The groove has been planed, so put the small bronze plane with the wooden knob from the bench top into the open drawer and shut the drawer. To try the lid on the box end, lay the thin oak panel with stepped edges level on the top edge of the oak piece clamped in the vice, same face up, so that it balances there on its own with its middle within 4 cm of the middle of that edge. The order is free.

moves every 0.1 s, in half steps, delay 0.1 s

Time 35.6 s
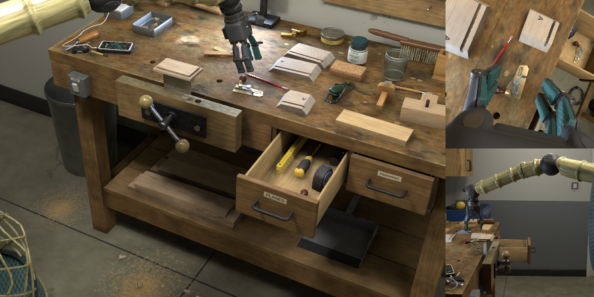C537 R520760707532594488466500406071e422668631

R501552498
R501564498500502500500
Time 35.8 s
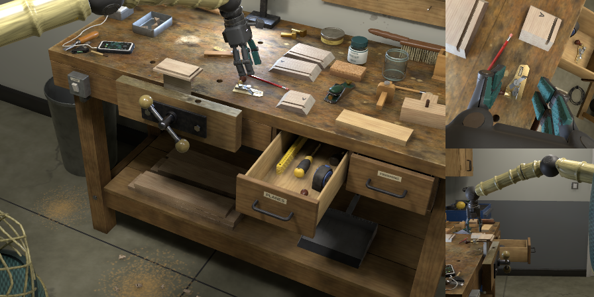C537 R520766706531594488465500406062e423671632

R501560498500502500500e505542505
R499550498500502500500e505538503
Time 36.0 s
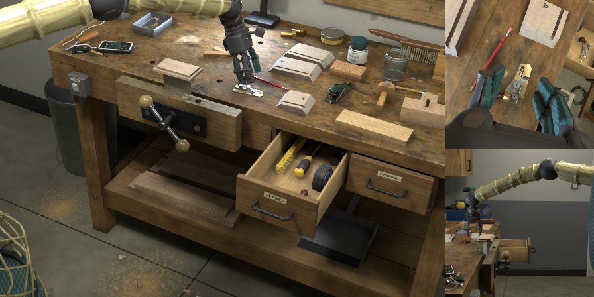C537 R520773706531594488464500407062e423676633

R499538498
R498528501
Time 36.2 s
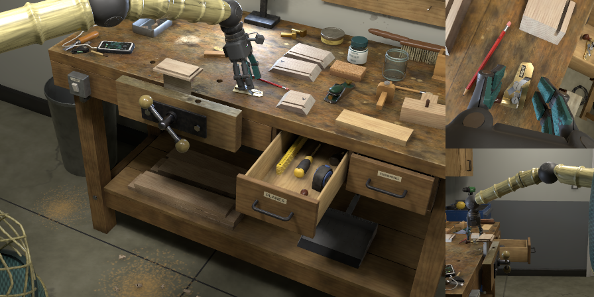C537 R520777706531594488464500407062e423679633

R500514500
hold
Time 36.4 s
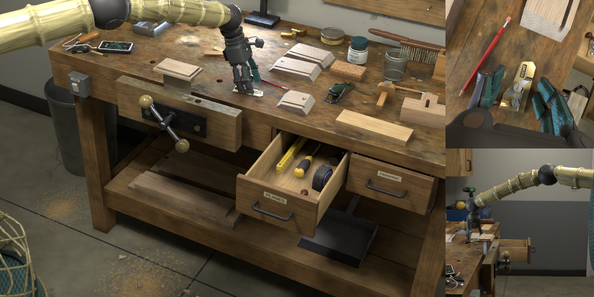C537 R521779706531594488464500407062e423681634

hold
R498500501500500500460
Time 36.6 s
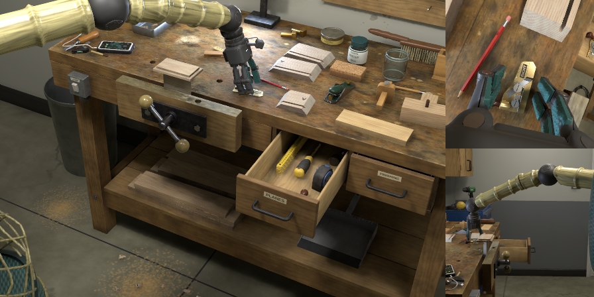C537 R521779706531594488464500407062e423681634

R499500502500500500460
R501500502500500500460
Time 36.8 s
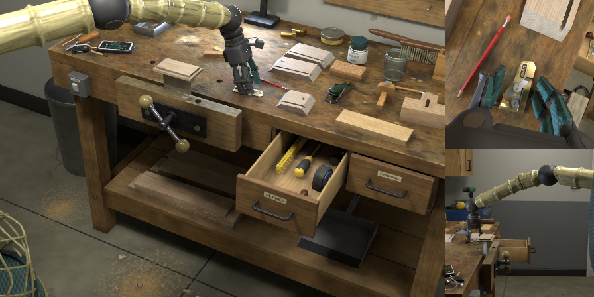C537 R520779706531594488464500407045e423681634

R500498500500500500460
R500498500500500500490
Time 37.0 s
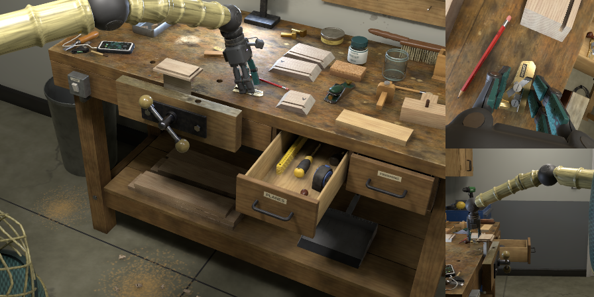C537 R520779706531594488464500407045e423681634

R500498500500500500490
R498498501500500500490
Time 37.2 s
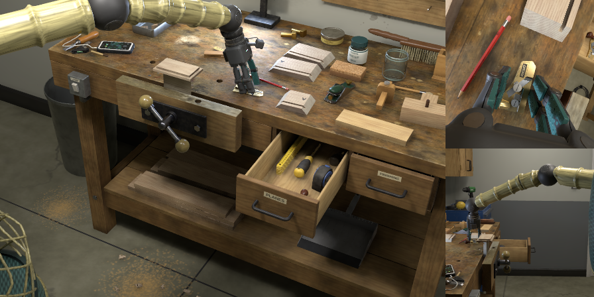C537 R521779706531594488464500407045e423681634

hold
hold
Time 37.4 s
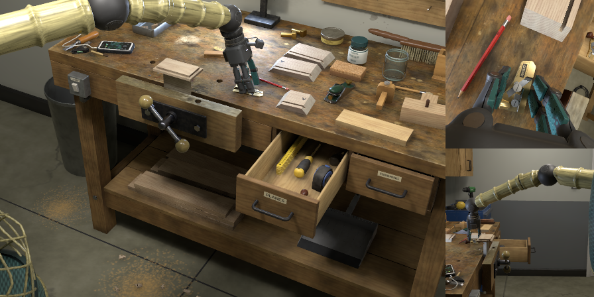C537 R520779706531594488464500407045e423681634

hold
hold
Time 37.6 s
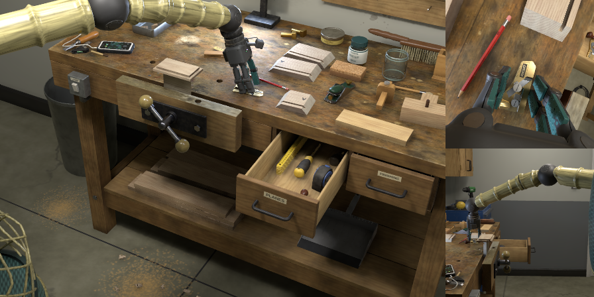C537 R520779706531594488464500407045e423681634

hold
hold
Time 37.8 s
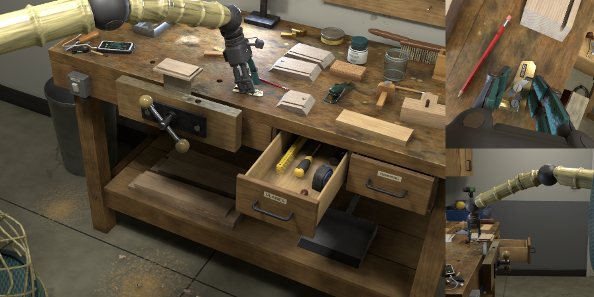C537 R520779706531594488464500407045e423681634

hold
hold
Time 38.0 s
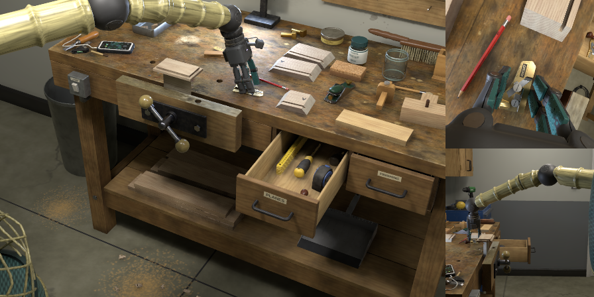C537 R520779706531594488464500407045e423681634

R498480501
R499462498
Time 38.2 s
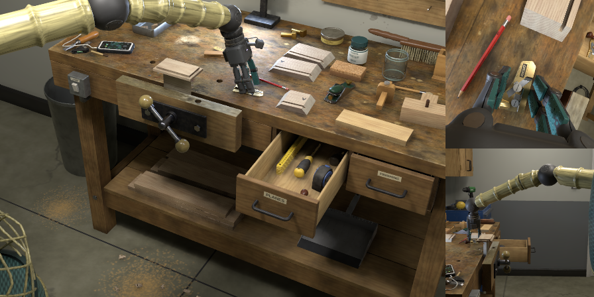C537 R520778706531594488464500407045e423680634

R503438487500502500500
R509428473500504500500
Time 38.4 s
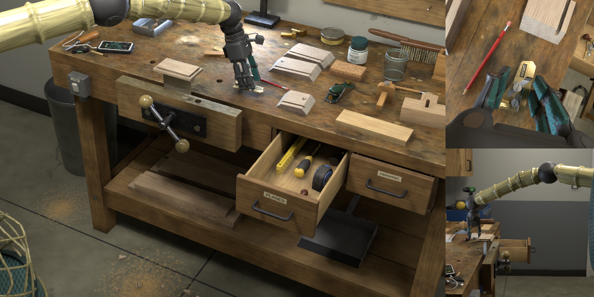C537 R521772705531594487463500407045e423675632

R522444443501510502500
R532474417501514502500e515478445
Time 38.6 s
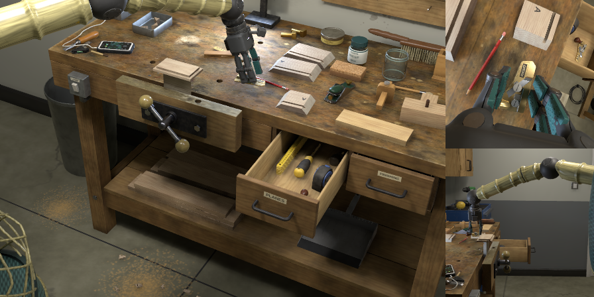C537 R523765700531594486460500408045e424670629

R539494405502516499500e519488439
R537502404500518500500e516496444
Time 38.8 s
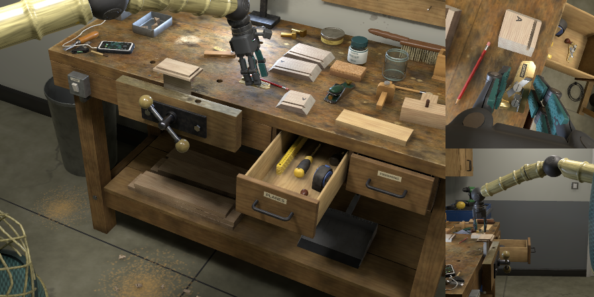C537 R527765689530594485455500411045e426669622

R535502404501518502500
R537500404500516500500
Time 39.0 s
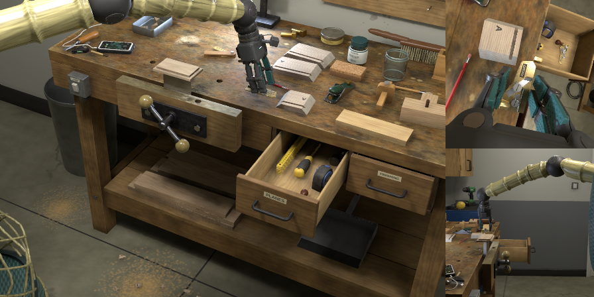C537 R531765678528595483449500414045e428669616

R536500402500516500500
R537500404500518500500
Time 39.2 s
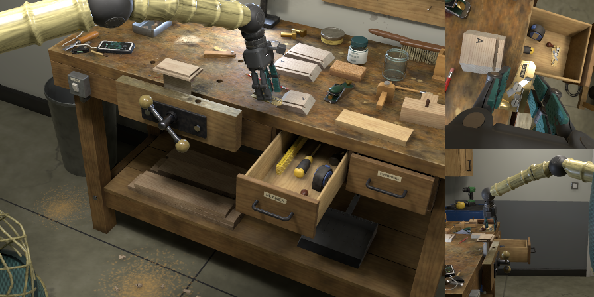C537 R536766667527595482444500417045e429669611

R539502403498518501500e509516456
R537504406498516501500
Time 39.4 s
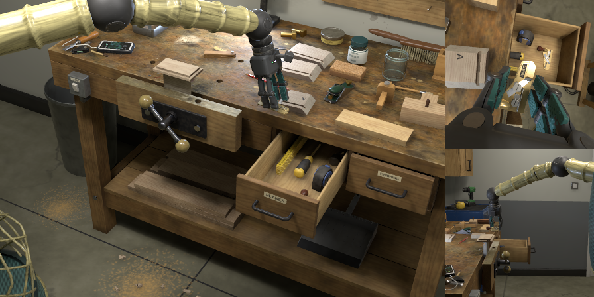C537 R540766656525595480438500422045e431670606

R536512408499516498500
R535522410499516498500
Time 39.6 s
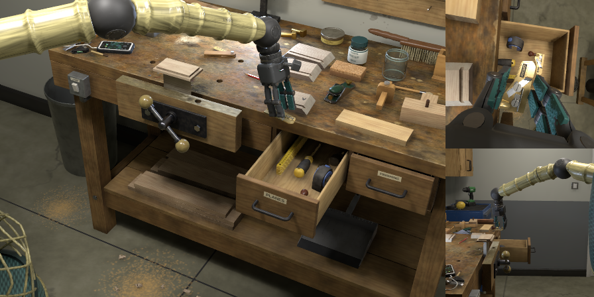C537 R544767646524594478433500426045e432673602

R525552429499512498500
R518578452499508498500
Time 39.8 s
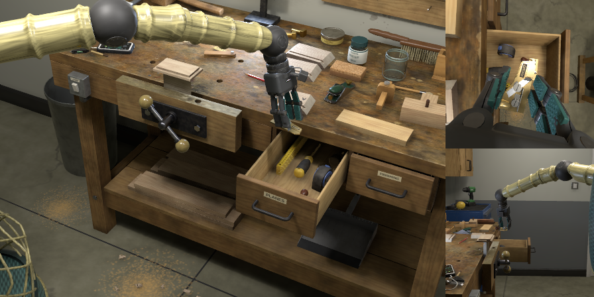C537 R547772637523594477429500429045e433677599

R509586479
R503580495
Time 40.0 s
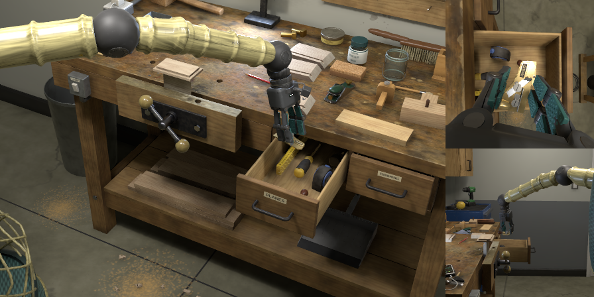C537 R549782634523594476428500430045e433685600

R499558502
R497538503500500500500e501536502
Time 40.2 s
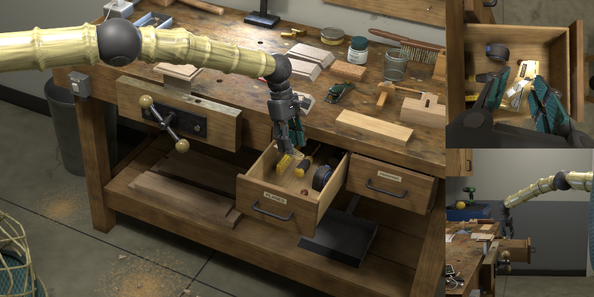C537 R549790634524594476428500430045e433690602

R498516501
hold
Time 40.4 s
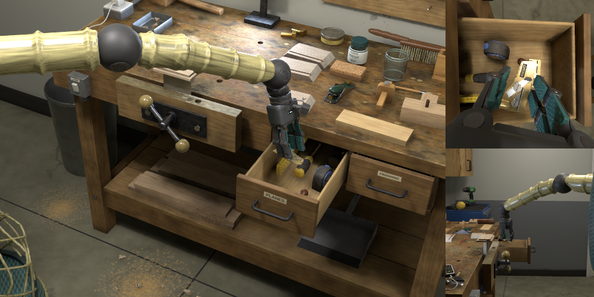C537 R549792634523594476428500430045e434693601

hold
hold
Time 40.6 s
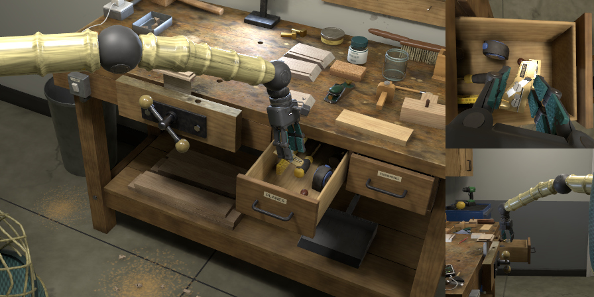C537 R549792634523594476428500430045e434693601

hold
hold
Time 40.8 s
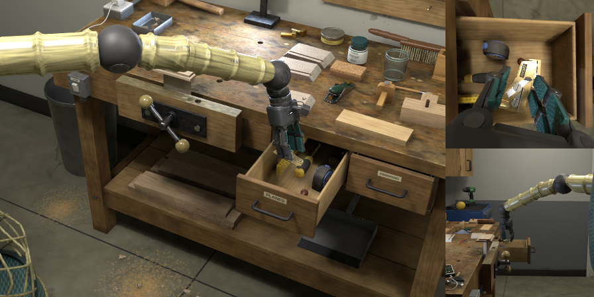C537 R549792634523594476428500430045e434693601

hold
R499498502
